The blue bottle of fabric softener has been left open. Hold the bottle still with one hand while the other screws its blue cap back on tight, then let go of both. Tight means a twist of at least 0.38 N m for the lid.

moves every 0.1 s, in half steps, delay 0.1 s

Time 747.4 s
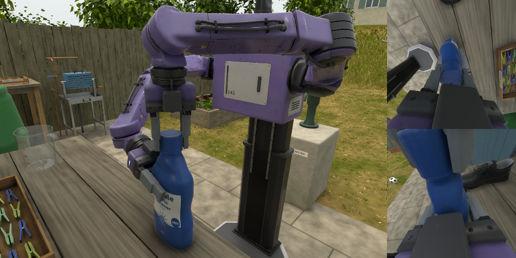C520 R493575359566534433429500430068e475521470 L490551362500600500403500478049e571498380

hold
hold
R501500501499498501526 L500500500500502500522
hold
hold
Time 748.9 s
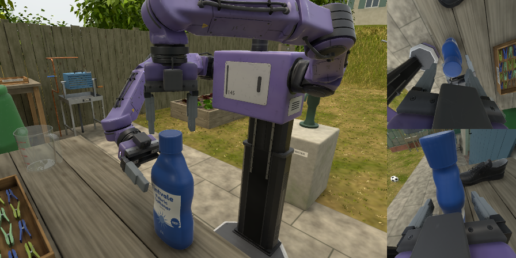C520 R483572369566534433429499429094e466514479 L491538362500600500402500480071e573491383

R442482558 L564452494
R454484547 L558468494
R465490536 L545480495
R475492524 L531488498
R486496514 L517492498
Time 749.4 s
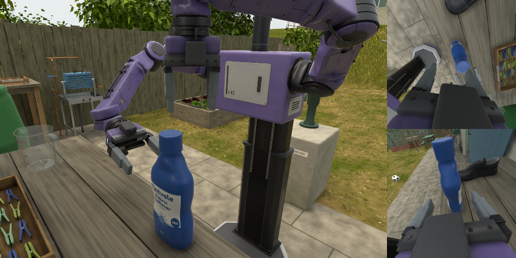C520 R473569379566534433429499429094e461510486 L501530361500600500402500479071e582487381

L508496500
hold
hold
hold
hold
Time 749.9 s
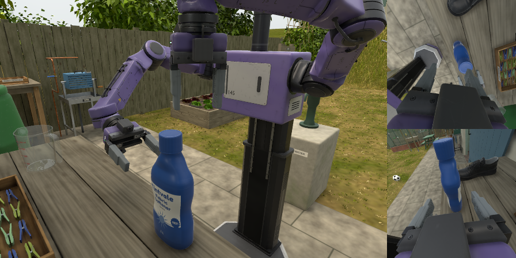C520 R472568380567534434430499429094e460510486 L503529361500600500402500480071e583487381

hold
hold
L500500500
hold
hold
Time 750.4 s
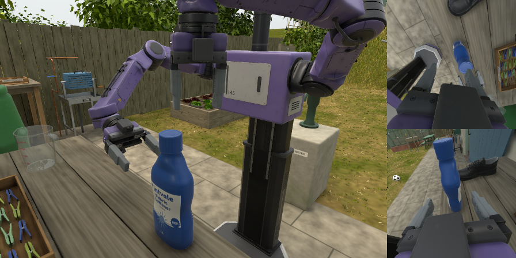C520 R472568380567534434430499429094e460510486 L503529361500600500402500479071e583487381

hold
hold
hold
hold
hold
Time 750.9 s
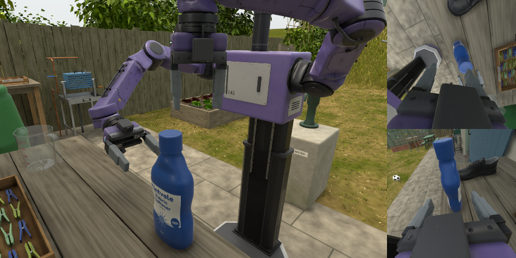C520 R472568380567534434430499429094e460510486 L503529361500600500402500479071e583487381

done
